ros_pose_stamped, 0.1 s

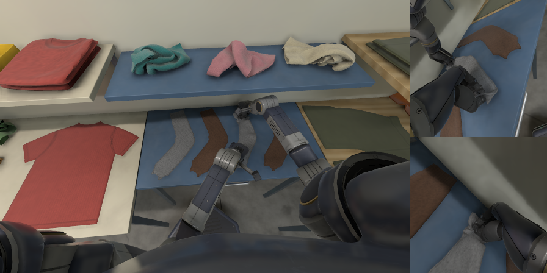R 584 -295 818, 1 0 -100, 99 11 1, 0, tips 13 42 124, 22 49 125, 2 51 125, -12 47 122, -27 49 109. L 345 -211 814, 3 -4 -100, -69 72 -5, 0, tips 16 -29 123, 21 -44 123, 4 -42 123, -13 -47 122, -27 -49 109. Base. Head -10 58. Camera 98 -13 1463, 52 -9 -85, -17 -99 0
right_pose: {position: {x: 0.5841, y: -0.2946, z: 0.8178}, orientation: {x: 0.668, y: 0.744, z: 0.003, w: 0.002}}
right_gripper: {position: 0.0000}
right_thumb: {thumb_x: 0.0128, thumb_y: 0.0424, thumb_z: 0.1236}
right_index: {index_x: 0.0216, index_y: 0.0491, index_z: 0.1253}
right_middle: {middle_x: 0.0021, middle_y: 0.0511, middle_z: 0.1253}
right_ring: {ring_x: -0.0124, ring_y: 0.0472, ring_z: 0.1220}
right_little: {little_x: -0.0272, little_y: 0.0490, little_z: 0.1093}
left_pose: {position: {x: 0.3445, y: -0.2114, z: 0.8142}, orientation: {x: -0.372, y: 0.928, z: -0.023, w: 0.008}}
left_gripper: {position: 0.0000}
left_thumb: {thumb_x: 0.0156, thumb_y: -0.0292, thumb_z: 0.1231}
left_index: {index_x: 0.0207, index_y: -0.0441, index_z: 0.1234}
left_middle: {middle_x: 0.0042, middle_y: -0.0417, middle_z: 0.1226}
left_ring: {ring_x: -0.0126, ring_y: -0.0471, ring_z: 0.1218}
left_little: {little_x: -0.0272, little_y: -0.0493, little_z: 0.1095}
base: {forward: 0.0000, left: 0.0000, turn_left: 0.000}
head: {pan: -0.173, tilt: 1.014}

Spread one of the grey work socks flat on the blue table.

right_pose: {position: {x: 0.5845, y: -0.2952, z: 0.8159}, orientation: {x: 0.669, y: 0.744, z: 0.003, w: 0.002}}
right_thumb: {thumb_x: 0.0201, thumb_y: 0.0782, thumb_z: 0.1023}
right_index: {index_x: 0.0181, index_y: 0.0265, index_z: 0.1134}
right_middle: {middle_x: 0.0048, middle_y: 0.0402, middle_z: 0.1196}
right_ring: {ring_x: -0.0124, ring_y: 0.0480, ring_z: 0.1220}
right_little: {little_x: -0.0271, little_y: 0.0492, little_z: 0.1092}
left_pose: {position: {x: 0.3465, y: -0.2124, z: 0.8095}, orientation: {x: -0.372, y: 0.928, z: -0.023, w: 0.010}}
left_thumb: {thumb_x: 0.0195, thumb_y: -0.0641, thumb_z: 0.1080}
left_index: {index_x: 0.0182, index_y: -0.0265, index_z: 0.1134}
left_middle: {middle_x: 0.0053, middle_y: -0.0358, middle_z: 0.1196}
left_ring: {ring_x: -0.0126, ring_y: -0.0476, ring_z: 0.1218}
left_little: {little_x: -0.0271, little_y: -0.0493, little_z: 0.1095}
base: {forward: 0.0001, left: 0.0000, turn_left: 0.000}
